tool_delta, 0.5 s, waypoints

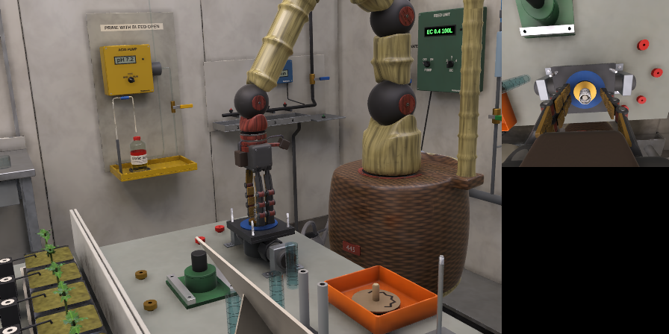R -3 398 1204, 1 100 1, -44 0 90, 64. Camera 513, -1 23 97, 100 5 0

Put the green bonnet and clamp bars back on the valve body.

R516492446500500500488
